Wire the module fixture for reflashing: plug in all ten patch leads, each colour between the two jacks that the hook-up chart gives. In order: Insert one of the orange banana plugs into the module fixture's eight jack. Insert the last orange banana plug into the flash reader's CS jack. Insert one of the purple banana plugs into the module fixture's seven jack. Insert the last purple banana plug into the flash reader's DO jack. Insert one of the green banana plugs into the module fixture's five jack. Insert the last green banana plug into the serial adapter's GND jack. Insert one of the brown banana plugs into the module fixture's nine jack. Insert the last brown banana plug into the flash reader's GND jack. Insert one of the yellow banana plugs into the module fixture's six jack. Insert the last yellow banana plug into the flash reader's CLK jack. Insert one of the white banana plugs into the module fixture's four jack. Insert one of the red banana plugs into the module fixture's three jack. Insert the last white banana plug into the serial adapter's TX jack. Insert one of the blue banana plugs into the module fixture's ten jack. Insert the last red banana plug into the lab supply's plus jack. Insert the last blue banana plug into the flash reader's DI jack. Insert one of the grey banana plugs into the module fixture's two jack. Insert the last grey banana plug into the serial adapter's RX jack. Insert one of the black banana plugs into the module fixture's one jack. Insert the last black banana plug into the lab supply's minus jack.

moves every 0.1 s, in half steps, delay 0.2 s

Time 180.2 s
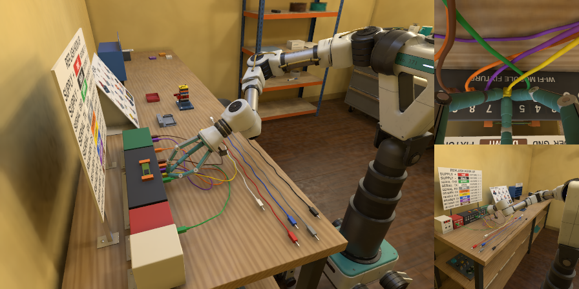C532 R459630417422554468508458410006t500488699i508508699m495503697e543576525

Ri504499500m499501500
hold
R504498500t500501500i503500501
hold
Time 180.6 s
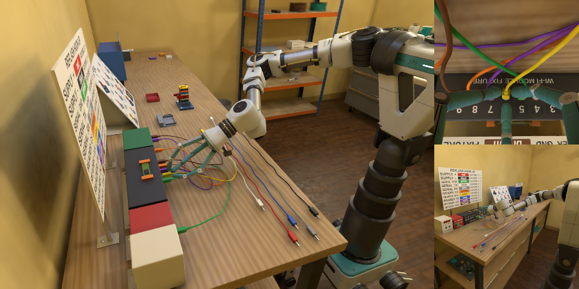C532 R462630418422555472503458409017t500485700i512507699m487508700e543576524

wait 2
Rt500505500i496498500m504497500
Ri495498500
Rt500505500i495498500m505497500
Rt500505500i495497500m505497500
Rt500505500i495497500m505497500
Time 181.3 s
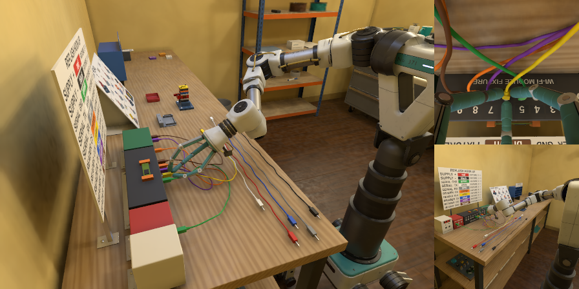C532 R462630418422556472502458409009t500490700i510506700m490505700e543575524

Rt500500499i499499500m505497500
Rm505497500
Rt500500499m506497499
Rt500503499i495497498m504498498
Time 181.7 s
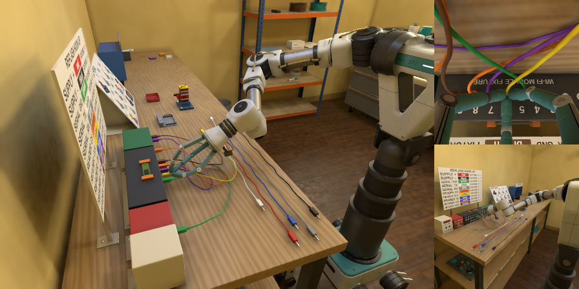C532 R462630418422556472502458409001t500492700i507505701m495503700e543575524

Rt500508498i489494496m509495496
R501498497i489494495m509495495
R498496496i491495496
R494496496
R490492494
R486490493i491495497
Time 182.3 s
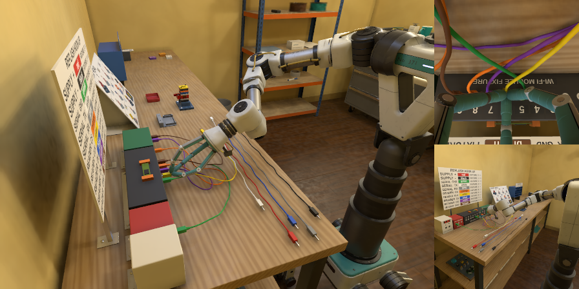C532 R462630417422556472502458409000t500493699i505503699m497502700e543575524

R483490493
R481490493
R480492492
R479494492
